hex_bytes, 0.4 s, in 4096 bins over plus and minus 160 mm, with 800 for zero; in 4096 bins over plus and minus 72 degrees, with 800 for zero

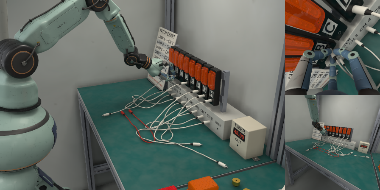R 141 544 1492, 80 52 29, -49 85 -17, 7, tips 0 -11 143, 8 6 145, -10 7 145. Base. Camera 681, -1 40 92, 100 2 0

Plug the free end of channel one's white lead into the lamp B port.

7FA7D3845800800800E498008217E080B7D87F87ED7F380B800800800
